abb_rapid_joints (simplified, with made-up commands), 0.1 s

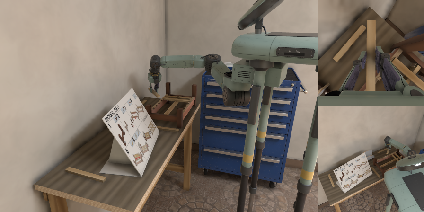R joints 54 105 -93 83 -100 82 65, 869 -201 132, 31 -32 -89, -59 -80 9, 23. Torso joints 620. Base. Camera -106 1187 660, 52 -77 -36, -83 -55 -2
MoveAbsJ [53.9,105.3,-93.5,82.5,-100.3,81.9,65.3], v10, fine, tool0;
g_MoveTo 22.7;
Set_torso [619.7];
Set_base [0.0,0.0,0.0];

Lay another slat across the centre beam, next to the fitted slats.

MoveAbsJ [60.8,106.5,-91.3,92.7,-99.1,80.3,59.5], v500, fine, tool0;
g_MoveTo 0.4;
